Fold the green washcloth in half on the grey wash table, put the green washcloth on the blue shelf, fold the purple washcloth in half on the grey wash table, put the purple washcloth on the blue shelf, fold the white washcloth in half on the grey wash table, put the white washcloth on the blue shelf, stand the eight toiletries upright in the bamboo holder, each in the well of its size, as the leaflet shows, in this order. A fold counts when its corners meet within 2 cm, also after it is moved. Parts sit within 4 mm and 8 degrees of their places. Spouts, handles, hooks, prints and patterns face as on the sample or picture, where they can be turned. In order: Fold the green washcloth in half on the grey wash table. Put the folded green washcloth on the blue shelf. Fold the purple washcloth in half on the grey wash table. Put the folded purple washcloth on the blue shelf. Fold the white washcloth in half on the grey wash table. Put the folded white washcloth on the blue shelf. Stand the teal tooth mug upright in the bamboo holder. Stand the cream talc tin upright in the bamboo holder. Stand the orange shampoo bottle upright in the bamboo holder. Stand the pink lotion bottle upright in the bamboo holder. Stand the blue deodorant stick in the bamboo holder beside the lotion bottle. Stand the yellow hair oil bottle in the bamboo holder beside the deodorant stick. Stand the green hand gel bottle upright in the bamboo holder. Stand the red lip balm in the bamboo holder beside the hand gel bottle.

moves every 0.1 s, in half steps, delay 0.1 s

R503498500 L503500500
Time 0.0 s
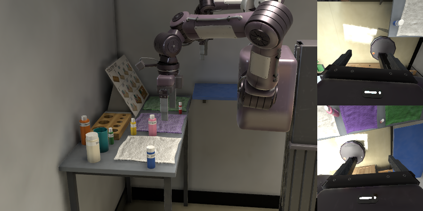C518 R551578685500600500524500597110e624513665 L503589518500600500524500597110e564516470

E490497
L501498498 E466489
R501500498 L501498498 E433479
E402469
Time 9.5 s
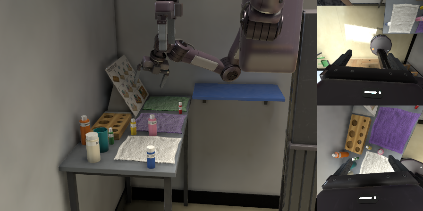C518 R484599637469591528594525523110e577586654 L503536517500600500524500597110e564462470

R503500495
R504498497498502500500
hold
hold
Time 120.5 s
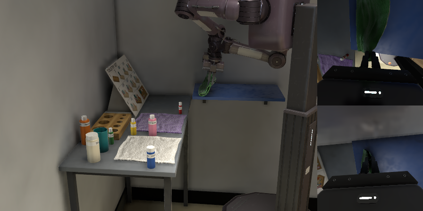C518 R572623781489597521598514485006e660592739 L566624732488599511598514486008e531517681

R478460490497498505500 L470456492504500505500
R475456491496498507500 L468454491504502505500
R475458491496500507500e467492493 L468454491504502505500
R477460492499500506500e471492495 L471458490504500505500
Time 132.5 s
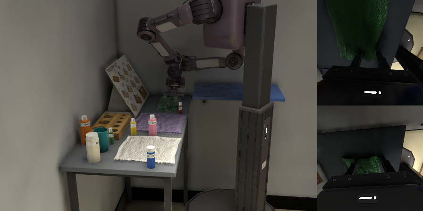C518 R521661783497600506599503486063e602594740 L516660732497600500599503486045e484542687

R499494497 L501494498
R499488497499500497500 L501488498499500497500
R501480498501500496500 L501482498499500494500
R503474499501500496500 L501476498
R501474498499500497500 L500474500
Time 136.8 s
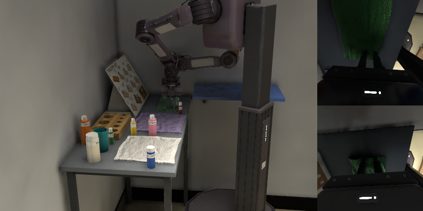C518 R515660784500600506599500485018e596593743 L514660732500600500599500486018e483544683

R515502496 L512502496
R515502496
R512502496 L509502497
R509502497
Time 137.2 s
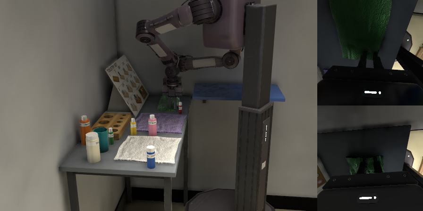C518 R517660784500600506599500485018e598593743 L515660732499600500599501486018e483544683

hold
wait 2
R506496499 L507494497
R506488499 L507488497
R506482499 L504482498
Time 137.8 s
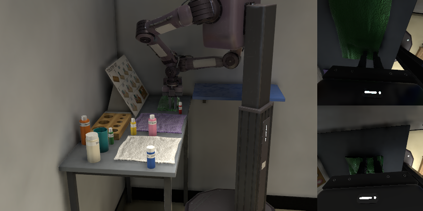C518 R517660784500600505599500485018e598593742 L515660732500600500599500486018e483544683

R503478499500500500503 L501478498500500500504
R505478496 L501478498
R507480493501500503514 L502482497501500503514
R515484488502500508500 L505486496502500508500
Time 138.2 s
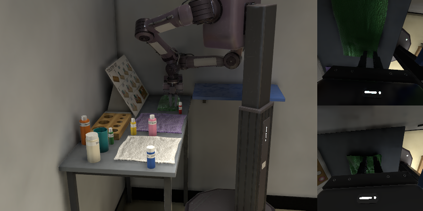C518 R518655783500600505599500485018e601594742 L516655732500600500599500486019e481542683

R521486487500500510519 L508486496502500511512
R521488487502500508500 L509488497502500508500
R514492490501500506500 L507490497501500506500
R506496495501500503500
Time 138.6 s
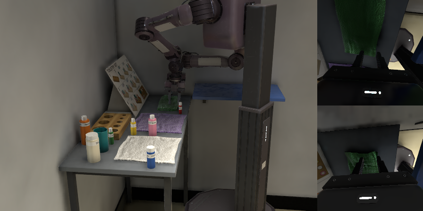C518 R522652781494600506599507486038e607595738 L517653731493600501599507486038e482541684

hold
L501500498
hold
hold
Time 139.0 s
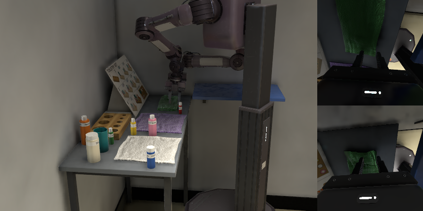C518 R522652781493600506599508486038e607595738 L517652731493600501599508486038e482541684

R504498498
hold
L503500499
hold
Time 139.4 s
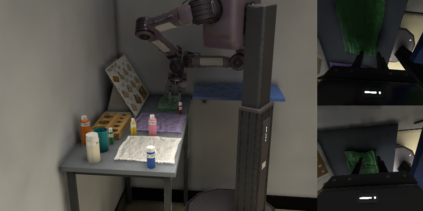C518 R522652781493600506599508486038e608595738 L517652731493600501599508486038e482541684

hold
hold
R501504498 L502504497
R502510497502500501497 L502510497499500502497
R502518497 L502516497
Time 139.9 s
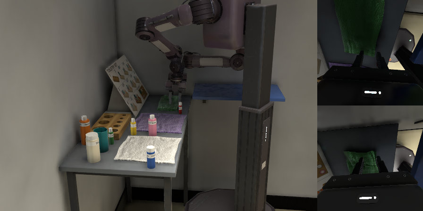C518 R522653781493600506599508486038e607595738 L517653731493600501599508486038e482541684

R502524497501500503500 L502522497501500503500e509508508
R502524497 L502524497
R503524495e501500498 L502522497
R502518497 L502518497
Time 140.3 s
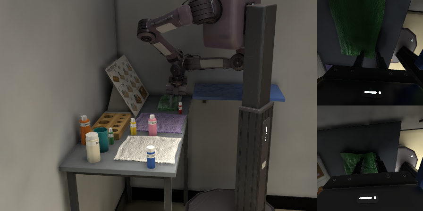C518 R523658780492599507599509486035e608595736 L518658731491600501599509486035e484544686

R503512499 L504512498
R501504498499500502497 L501506498502500501500
R501502498499500502508 L501502498
L501500498500500500497
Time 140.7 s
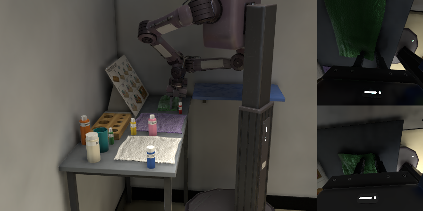C518 R523661780491599506598510486032e608595736 L518661731491600502598510486035e485545686

L501500498500500500509
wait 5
R501500498500500500497 L501500498500500500497
R501500498502500501494 L500500500500500500492
R500500500 L498500499499500502504
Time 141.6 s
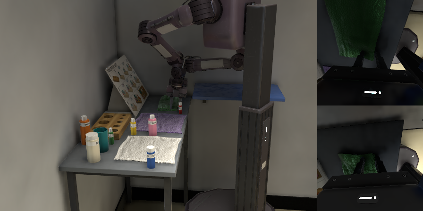C518 R523661780491599506598510486033e608595735 L518661731490600502598510486034e485545686

R498500499501500503490 L498500499501500503490
R496502499 L496500499501500503500
R497500498501500503497 L497500501501500503492
R496500499 L496500499501500503490
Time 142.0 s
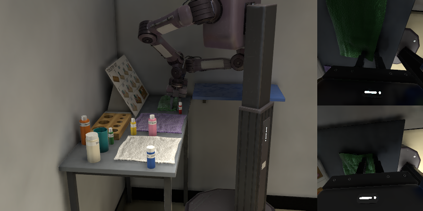C518 R522661780489599507598512486023e608595735 L517661731489599502598511486028e485546686

R496502499501500503497 L496500499501500503500
L498500499501500503500
hold
R498500499
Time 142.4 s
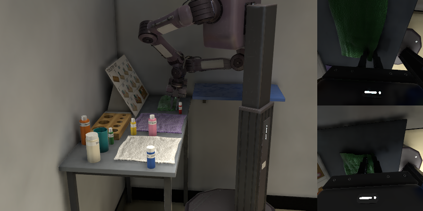C518 R522661780487599507598513486017e608595734 L516661731486599502598514486018e486546687

L498500499
hold
R498500499502500501503
R498500499502500501503
R501500498500500500503
R501500498500500500503
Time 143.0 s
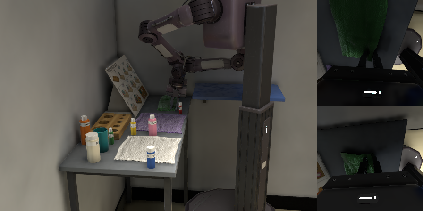C518 R521661780487599508598514486017e608595735 L516660731486599502598514486018e486546687

R498500499499500502497
R498500499500500500493 L499500497500500500496
R498500499
R496500499500500500492 L497500498500500500491
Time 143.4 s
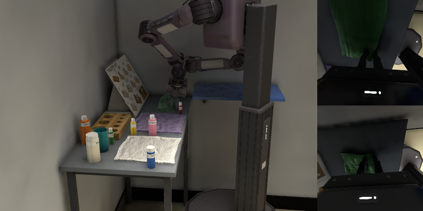C518 R521661780487599507598514486017e608595734 L516660731486599502598514486018e486545687

R494500498500502500493 L494500498500500500491
R493498500500500500494 L496500499500500500495
R496500499502500501494 L496500499500500500495
R498500499502500501495
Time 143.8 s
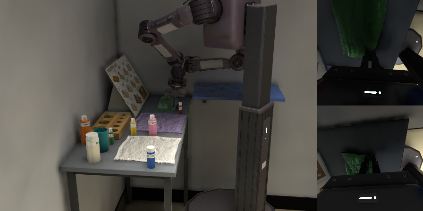C518 R520660780488599507598513486010e607595735 L515660731486599502598514486008e485545687

R498500499
hold
hold
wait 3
R496494499 L498494499
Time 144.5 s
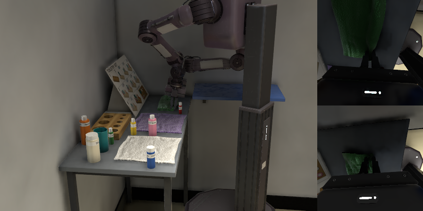C518 R520660781487599508598514486010e607595735 L515660731487599502598514486007e485545686

R493488500 L496488499502500501500
R490478500501500503500 L491480499
R488468499 L488470499502500501500
R488460499502500501500 L487460501503502502500
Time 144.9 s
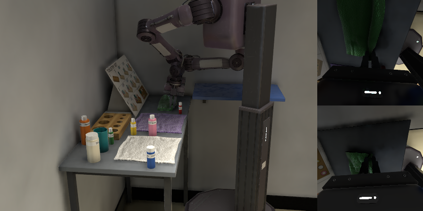C518 R518656781486599508598515486010e606595736 L513656731486599503598514486007e483542685

R484456502503500502500 L486454503503502502500e484468492
R484452502503500502500 L484452502503500502500e484464492
R483448503503500502500 L484450502504500501500e483464489
R486448503 L486450503504500501500
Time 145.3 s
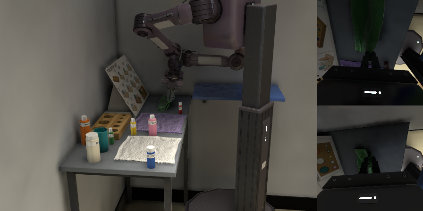C518 R514646782485598510598517486010e605594739 L509646732485599506598516485007e479535683

R487448501502502501500 L486448503503500502500
R488444504503502502500 L487446501503500502500
R491440503503500502500 L491440503506502502500
R489432502503500502500 L492432502506502502500
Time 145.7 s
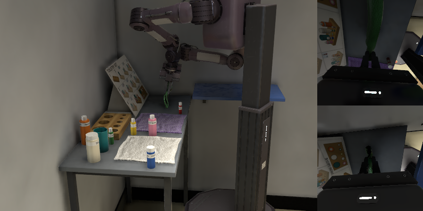C518 R511634782484598512597518486010e604594743 L506634733483598510597518485007e476528679

R489426502503500502500 L492426502506500502500e489456480
R489422502504500501500 L491424503506500502500e488450482
R489424502504500501500 L491424503506500502500
R491432503503502502500 L492432502504502501500
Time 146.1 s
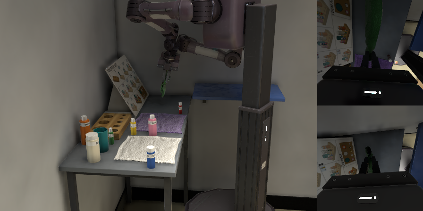C518 R509619783483597515597519486010e601593748 L504619734482597514597520486007e474520675

R493440503 L493442500503502502500
R496456502502500501500 L497456501503500502500
R497472501 L499472502
R500486500 L500486500
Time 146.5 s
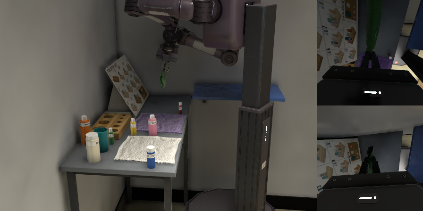C518 R507608784482597516597521486010e597591753 L503607734482597517597521486007e472512671

R501494498
hold
hold
hold
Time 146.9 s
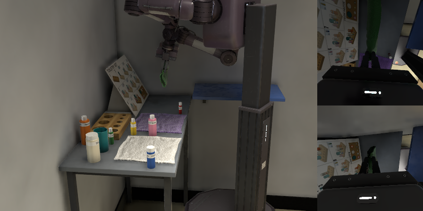C518 R507607784482597516597521486010e597590753 L502607734481597517597521486007e472512671

hold
hold
hold
hold
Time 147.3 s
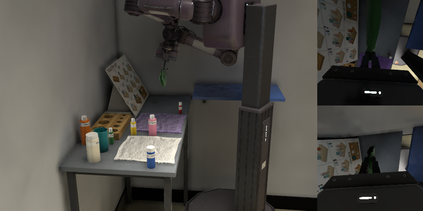C518 R507607784482597516597521486010e597591753 L502607734481597517597521486007e472512671

hold
hold
hold
hold
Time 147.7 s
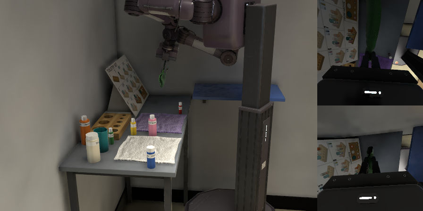C518 R507607784482597516597521486010e597591753 L502607734482597517597521486007e472512671

hold
hold
hold
hold
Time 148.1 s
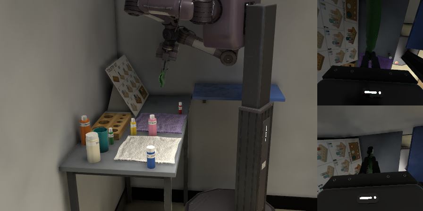C518 R507607784482597516597521486010e597591753 L502607734482597517597521486007e472512671

hold
hold
hold
B495497499
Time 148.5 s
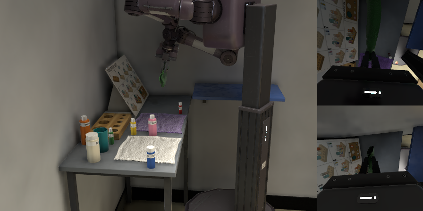C518 R507607784482597516597521486010e597591753 L502607734482597517597521486007e472512671

B485491496
R507498497502500501500 B471484493
B460478491
B452474489
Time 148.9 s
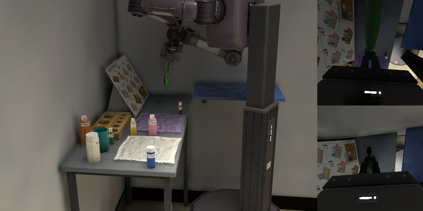C518 R517608783483597517597520484010e605591752 L511608734482597517597520484007e479512671

B450473488
B452474489
R492500502 L493502500 B459478490
B468483492
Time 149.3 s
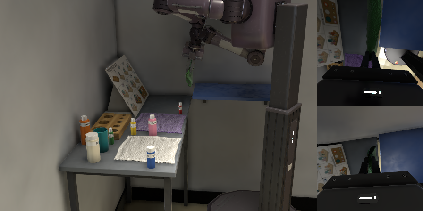C518 R547607782482597518596521481010e632591747 L540606733482597518596521481007e503512671

R491502499 B481490495
hold
hold
B500500500
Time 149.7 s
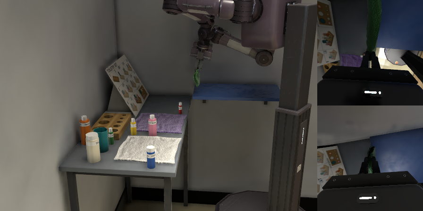C518 R556607781482597518596521480010e642590745 L548607732482597518596521480007e514512670

hold
hold
hold
hold
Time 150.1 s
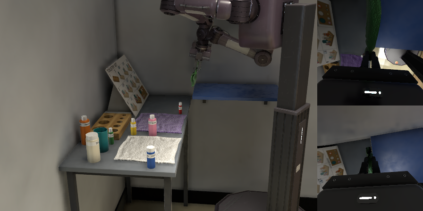C518 R555607781483597518596521480010e643591745 L548607732482597518596521480007e514512670

hold
hold
hold
hold
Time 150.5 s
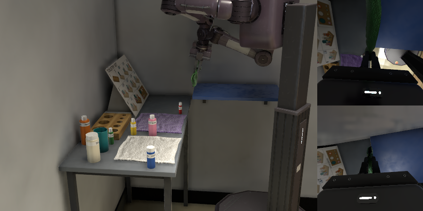C518 R555607781483597518596521480010e643590745 L548607732483597518596521480007e514512670

hold
hold
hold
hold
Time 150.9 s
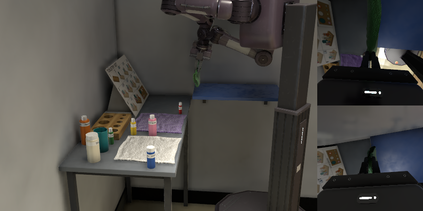C518 R555607781483597518596521480010e643591745 L548607732482597518596521480007e514512670

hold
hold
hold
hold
